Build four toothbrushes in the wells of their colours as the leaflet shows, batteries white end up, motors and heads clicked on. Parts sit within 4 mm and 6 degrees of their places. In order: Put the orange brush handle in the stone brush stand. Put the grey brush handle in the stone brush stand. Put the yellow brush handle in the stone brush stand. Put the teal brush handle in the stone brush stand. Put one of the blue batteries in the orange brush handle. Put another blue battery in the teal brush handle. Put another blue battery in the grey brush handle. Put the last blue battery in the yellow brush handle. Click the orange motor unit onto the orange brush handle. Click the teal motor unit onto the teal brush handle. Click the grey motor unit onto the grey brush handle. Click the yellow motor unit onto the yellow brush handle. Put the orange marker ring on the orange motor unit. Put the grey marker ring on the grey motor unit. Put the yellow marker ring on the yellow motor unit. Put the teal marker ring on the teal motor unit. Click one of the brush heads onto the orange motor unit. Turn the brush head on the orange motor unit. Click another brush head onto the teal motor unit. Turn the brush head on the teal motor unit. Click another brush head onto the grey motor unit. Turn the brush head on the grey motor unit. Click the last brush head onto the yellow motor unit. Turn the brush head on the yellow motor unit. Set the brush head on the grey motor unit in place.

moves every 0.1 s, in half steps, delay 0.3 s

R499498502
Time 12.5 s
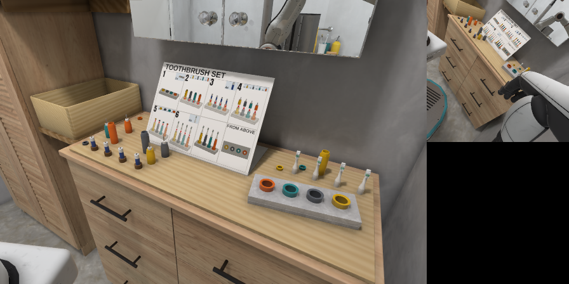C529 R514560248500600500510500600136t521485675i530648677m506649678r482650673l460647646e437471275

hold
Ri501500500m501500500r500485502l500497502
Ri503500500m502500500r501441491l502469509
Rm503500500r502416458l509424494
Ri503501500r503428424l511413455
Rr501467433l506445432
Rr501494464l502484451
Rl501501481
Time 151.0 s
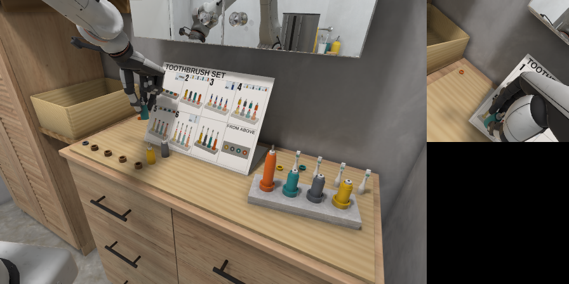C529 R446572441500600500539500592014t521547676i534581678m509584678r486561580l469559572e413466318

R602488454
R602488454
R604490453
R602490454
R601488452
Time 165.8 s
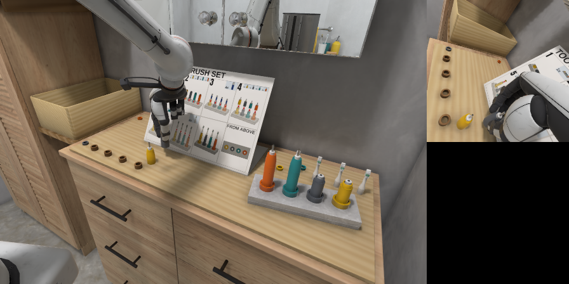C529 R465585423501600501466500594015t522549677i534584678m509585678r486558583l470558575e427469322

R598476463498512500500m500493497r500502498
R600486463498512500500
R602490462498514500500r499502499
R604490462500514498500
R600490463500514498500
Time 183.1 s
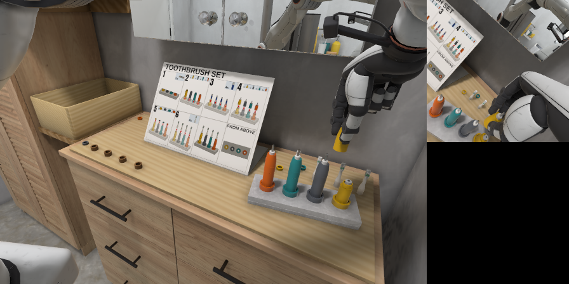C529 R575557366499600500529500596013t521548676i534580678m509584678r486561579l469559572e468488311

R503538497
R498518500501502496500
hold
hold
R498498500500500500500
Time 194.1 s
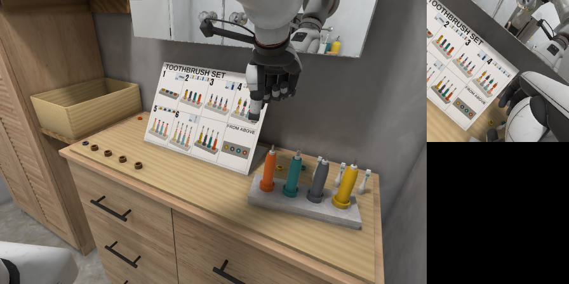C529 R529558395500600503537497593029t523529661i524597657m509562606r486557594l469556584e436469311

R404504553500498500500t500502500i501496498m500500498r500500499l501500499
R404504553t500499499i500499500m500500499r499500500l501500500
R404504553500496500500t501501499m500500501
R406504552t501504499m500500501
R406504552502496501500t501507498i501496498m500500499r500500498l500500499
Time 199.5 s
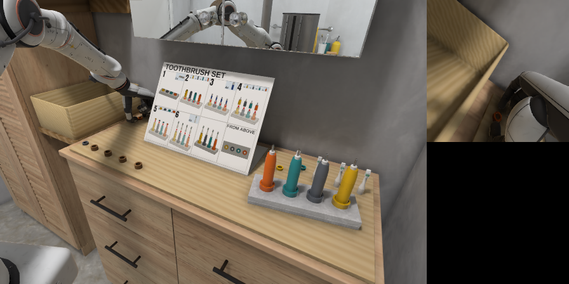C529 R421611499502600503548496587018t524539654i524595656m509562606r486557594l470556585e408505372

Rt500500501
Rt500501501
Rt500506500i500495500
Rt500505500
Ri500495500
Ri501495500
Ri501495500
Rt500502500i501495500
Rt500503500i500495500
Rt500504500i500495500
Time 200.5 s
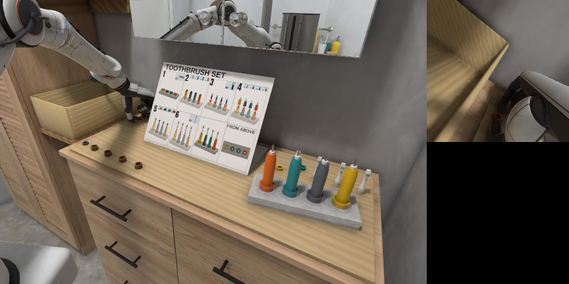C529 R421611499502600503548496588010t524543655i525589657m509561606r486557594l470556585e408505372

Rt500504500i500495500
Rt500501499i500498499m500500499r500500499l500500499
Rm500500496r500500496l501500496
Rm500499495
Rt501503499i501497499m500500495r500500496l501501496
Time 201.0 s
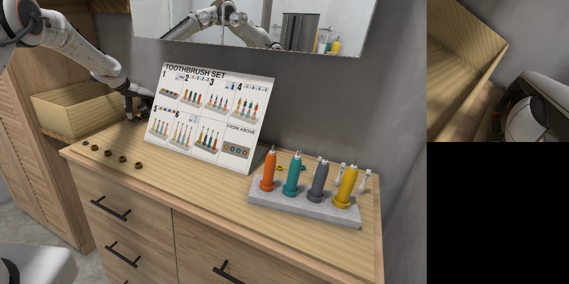C529 R421611500502600503548496588006t524546655i525584657m509561606r486557594l470556585e408505372

Rm500500496r500501496l500501497
hold
Ri500497499m500501498l500500498
hold
R501492498
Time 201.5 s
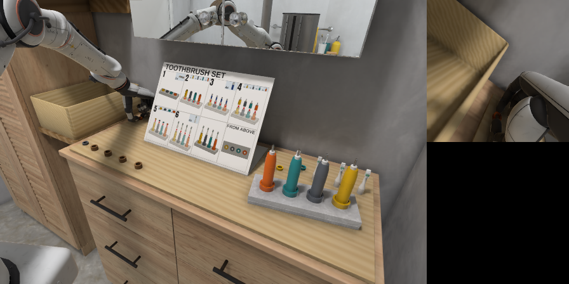C529 R421611499502600503548496588005t524546654i526583657m509561599r486558588l470557580e408505372

R501482498
R501466498
R500450494
R500430482
R500414465
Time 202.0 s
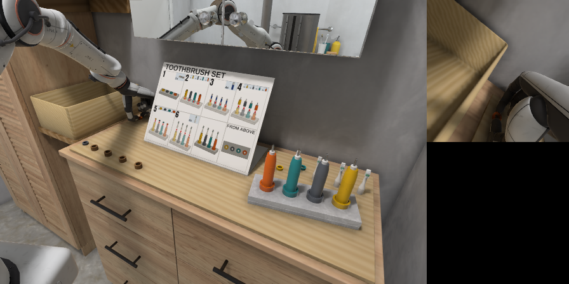C529 R421610499502600503548496588006t524546655i525583657m509562597r486558587l469557578e408504371

R501408444
R501416423
R502432411
R505444406
R519454403498500500500
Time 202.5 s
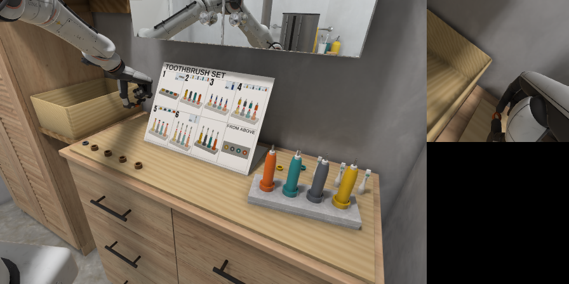C529 R421591492503600504548495588006t525546655i525583657m509562597r486558587l469557578e408491361

R535460403
R551466407
R561470413496498501500
R572476416
R577480421496498501500
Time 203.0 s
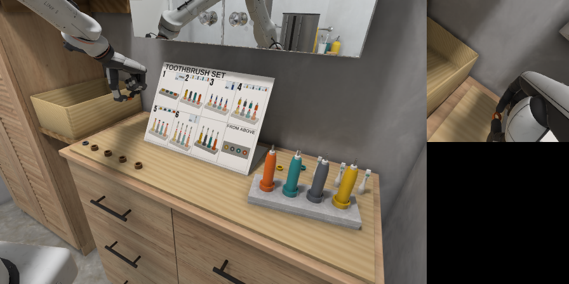C529 R424576468503600505548494587006t525546655i525583657m509562597r486558587l469557578e409473338

R584482425498496500500
R587482429498496500500
R588486433498496499500
R591488434498494499500
R592488438498494500500
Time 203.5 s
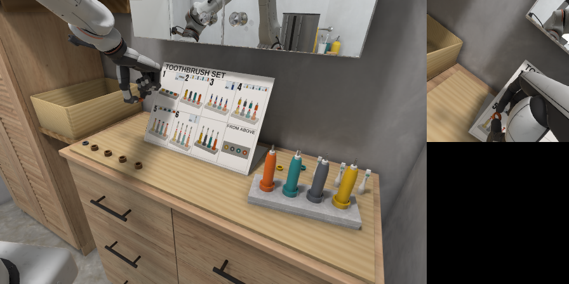C529 R443570446502600505546495589006t525546655i525583657m509562597r486558587l469557578e413466318

R592488438498494500500
R592490438498494499500
R592490438500494498500
R592488438500494498500
R592490438500494498500
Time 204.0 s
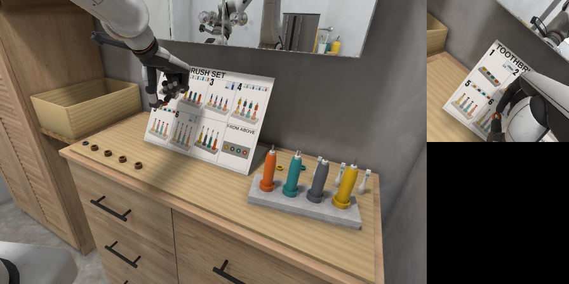C529 R467567428501600505541495591006t525546655i525583657m509562597r486558587l469557578e414464308

R592492438498494499500
R590494438498496500500
R590494438498496500500
R589494436
R591494436500498498500
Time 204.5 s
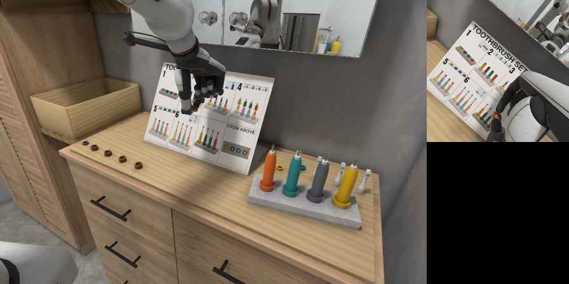C529 R492564411502600505536495593006t525546655i525583657m509562597r486558587l469557578e418464306

R589496436500498498500
R587498437
R589500436
R586506439498498499500
R577514446
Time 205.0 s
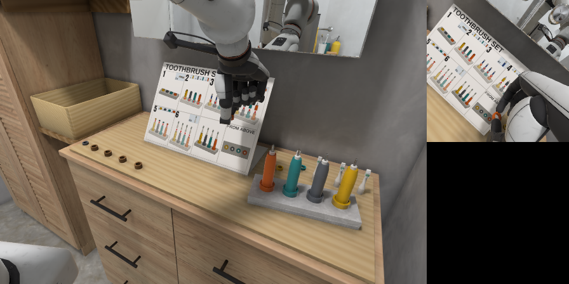C529 R516563394501600505534495594006t525546655i525583657m509562597r486558587l469557578e427466308

R558522459
R533526475
R514520488500500498500
hold
R498500499
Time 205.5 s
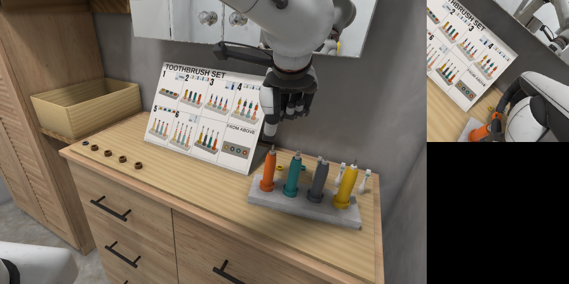C529 R538566379501600504532496595006t525546655i525583657m509562597r486558587l469557578e440470309

hold
hold
hold
R496498501
R494498501
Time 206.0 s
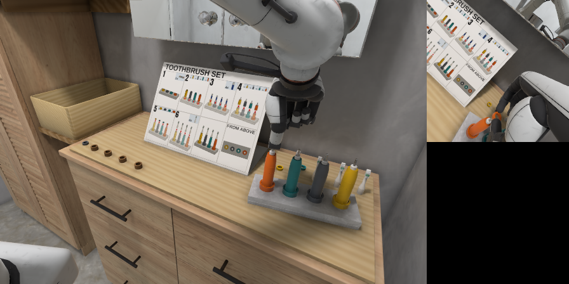C529 R540569377502600504532496595006t525546655i525583657m509562597r486558587l469557578e442471309

R494498501
hold
hold
R498500499
R496502499500500498500
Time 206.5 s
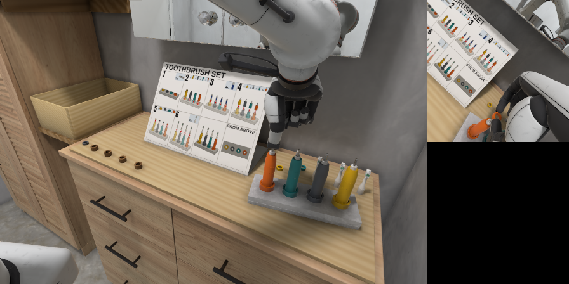C529 R539569378502600504532496595006t525546655i525583657m509562597r486558587l469557578e442470309

R496506499499500494500
R496508499499500494500
R498508499
R500506500
R498508500
R496510499
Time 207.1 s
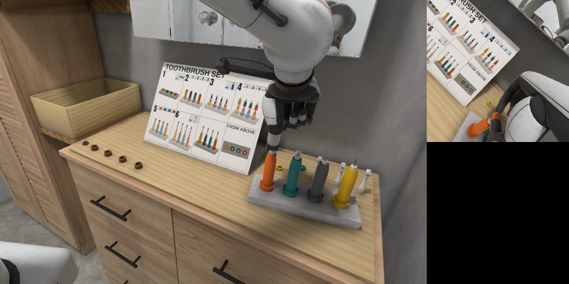C529 R539570378504600503532496595006t525546655i525583657m509562597r486558587l469557578e441470309

R498508499
R498508499
R498510500
R498510500
R498508500
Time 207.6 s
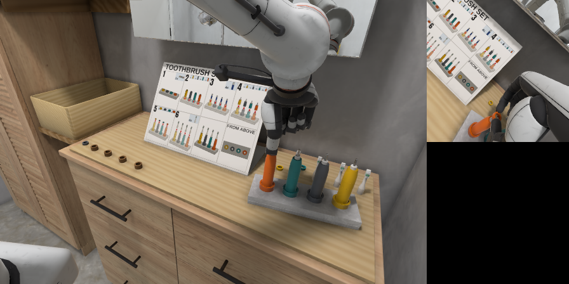C529 R539573378504600503532495595006t525546655i525583657m509562597r486558587l469557578e441470309

R498508499
R498508499
R498508499
R498508500
hold
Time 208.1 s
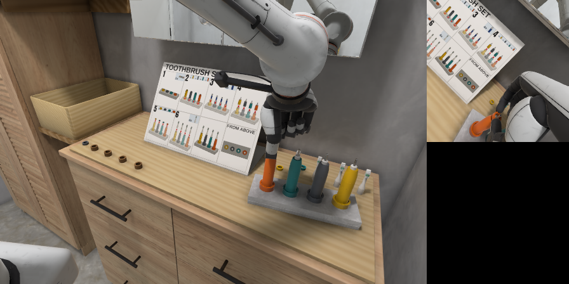C529 R539575378504600503532496595006t525546655i525583657m509562597r486558587l469557578e442471309

hold
R498500499t499502500m500500499r500501499
Rt500501500i500499500m500500499
Rt500499500i500501500m500500501r500500501
Rm500500501r500499501
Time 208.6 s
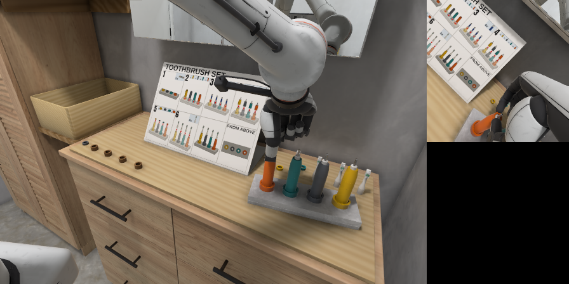C529 R539577378504600503532496595005t525546654i526583657m509562597r486558587l469557578e443471310

Rt501497500i500502500
Rt500497500i499503500
Rt500495500i499505500
Rt499493500i499509500m500500503r500500503l500500502
Rt499496500m500499505
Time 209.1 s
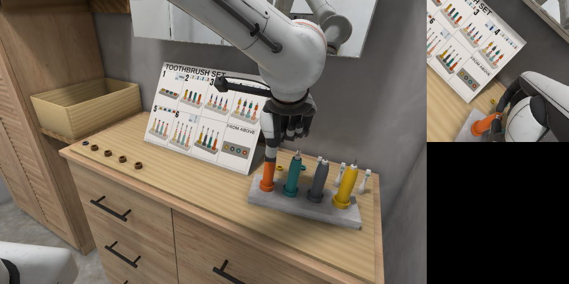C529 R539577378504600503532496595007t525545654i526584657m509562598r486558587l469557578e443471310

Rt500498500m500499505l500500502
Rm500500505r500500503l500500502
Rl500500502
Rr499500503l500500502
R498490500l501500502
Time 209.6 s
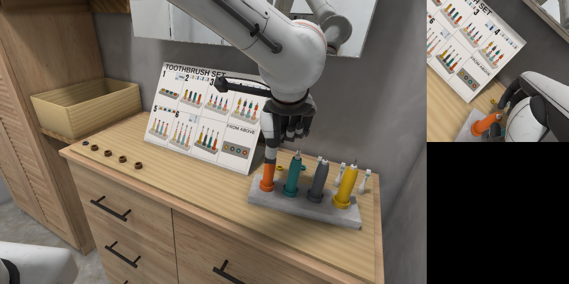C529 R539577378504600503532495595018t524538654i524594657m509561603r486558590l469557580e443471310

R498480499
R498466499r500500501l501499501
R498454499l501499501
R487442505
R470438512
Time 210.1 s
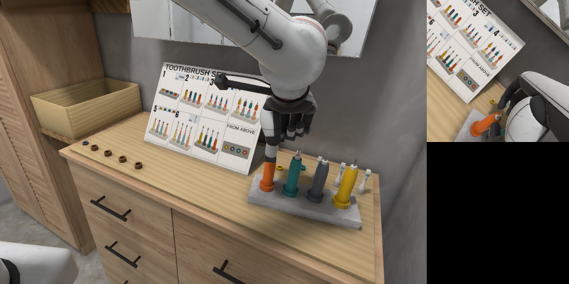C529 R539576378505600503532495595018t524538654i524594657m509562605r485558593l469557583e442471309

R442446523500502500500
R415464531
R402482537498502500500
R398494538500504500500
R396502538500504502500
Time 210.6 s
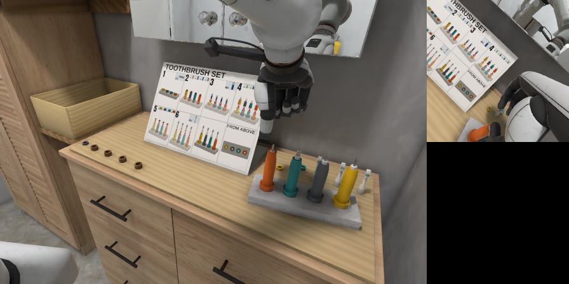C529 R533562380505600504533495594018t524538654i524594657m509562605r486557594l470556584e433467307

R398506538500504502500
R401508539500504502500
R399510540500504502500
R399510540500506502500
R399512540500506502500
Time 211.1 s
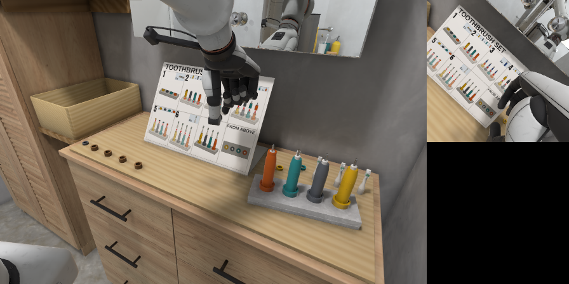C529 R506560391505600503536495593018t524538654i524594657m509562605r486557594l470556584e415464301

R400512537500506502500
R399514540500506502500
R402514539500506502500
R404514538501508504500
R404516538503508503500
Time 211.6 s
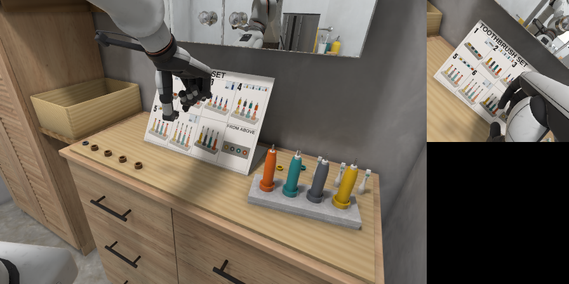C529 R476564403505600502542496591018t524538654i524594657m509562605r486557594l470556584e406463293

R402518539502506501500
R401520539500504502500
R402520539501504504500
R403522541
R401522541500502502500
